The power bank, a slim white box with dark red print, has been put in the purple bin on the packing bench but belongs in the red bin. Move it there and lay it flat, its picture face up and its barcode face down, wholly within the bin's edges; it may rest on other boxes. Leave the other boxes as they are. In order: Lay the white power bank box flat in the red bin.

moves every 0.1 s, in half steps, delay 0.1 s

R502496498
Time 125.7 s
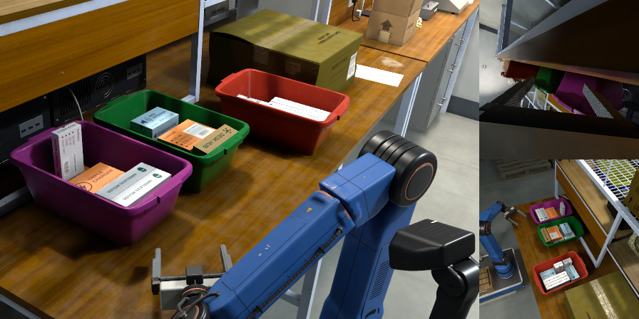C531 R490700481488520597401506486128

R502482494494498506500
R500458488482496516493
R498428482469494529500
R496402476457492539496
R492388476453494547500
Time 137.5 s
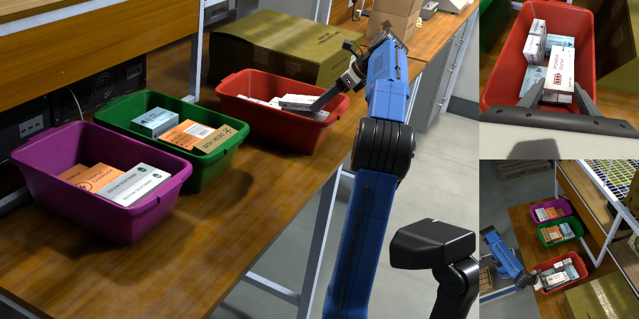C531 R577683639447581527545500589071

hold
hold
R502496496500500498500
hold
R500498496
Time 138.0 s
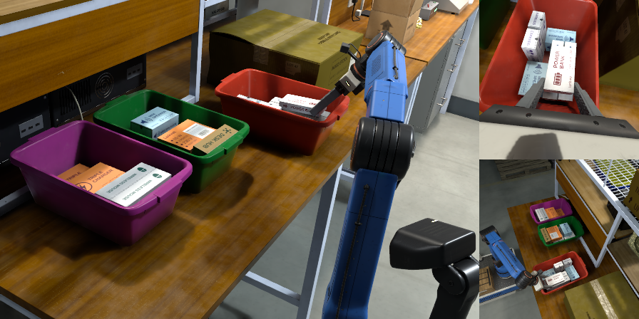C531 R577685639448582526545500590071

R500502498
R500508498498500500515
R500508498
hold
hold
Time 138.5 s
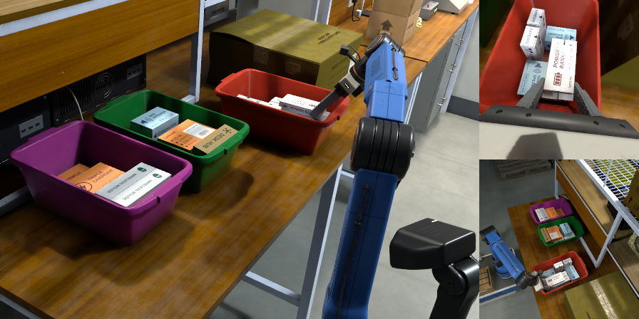C531 R577687639448582526545500589071

hold
hold
R502492496
R506470494
R512444492
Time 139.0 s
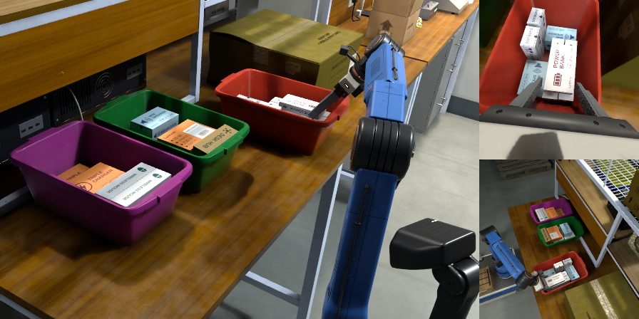C531 R577686639448582525545501589086

R520420488
R528408485
R536402481
R538406479
R534424481
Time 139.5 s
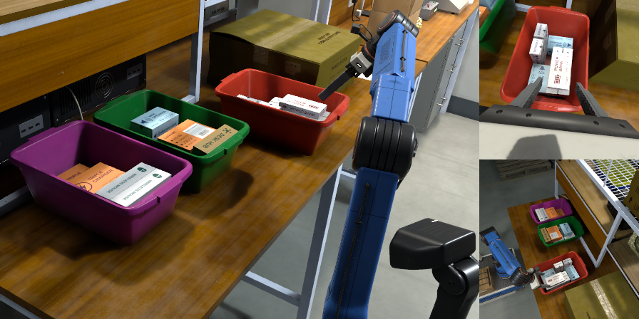C531 R583667636449582525545501589086

R524446486
R512470492
hold
hold
hold
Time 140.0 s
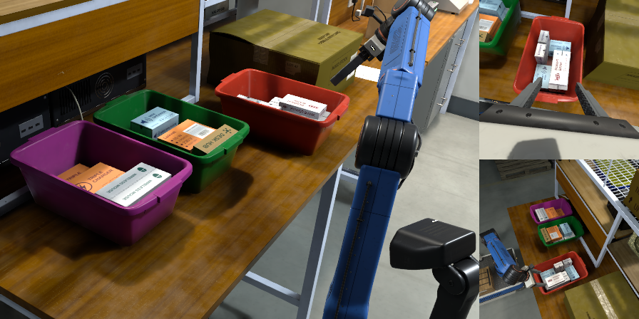C531 R588655634449582525545501589086

hold
hold
hold
hold
hold
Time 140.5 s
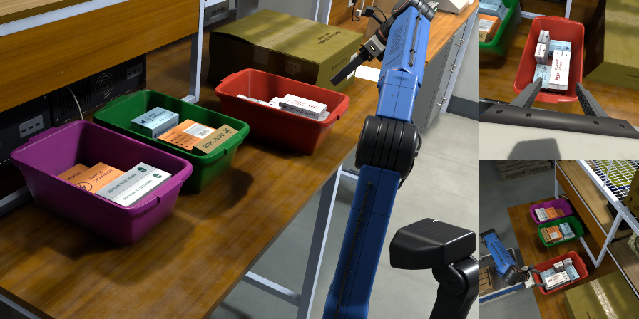C531 R588655634448582525545501589086

hold
hold
hold
hold
hold
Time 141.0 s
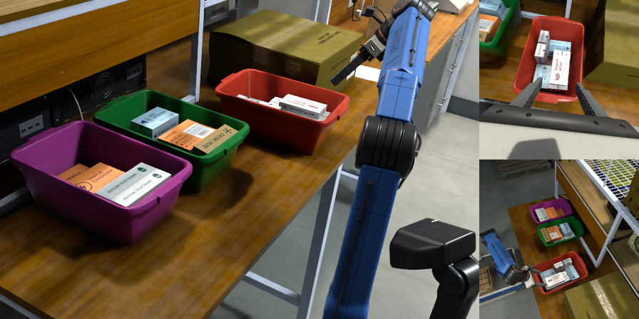C531 R588655634448582525545501589086

done
